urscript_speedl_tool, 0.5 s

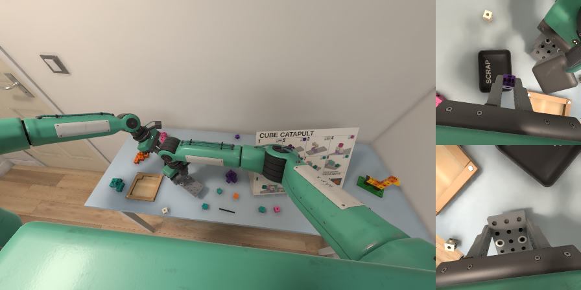R -170 654 351, -1 100 0, 60 1 80, 59. L -249 593 444, 45 89 -3, -7 1 -100, 19. Base. Head 6 50. Camera 1486, 0 77 64, 100 0 0

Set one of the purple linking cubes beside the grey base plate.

speedl(in_tool([0.009, -0.006, 0.061, -0.01, 0.00, -0.67]), a=5) # right
rq_move(141) # right
speedl(in_tool([0.000, 0.000, 0.000, 0.00, 0.00, 0.00]), a=5) # left
rq_move(255) # left
set_base([0.000, 0.000, 0.000])
set_head([0.00, 0.00])
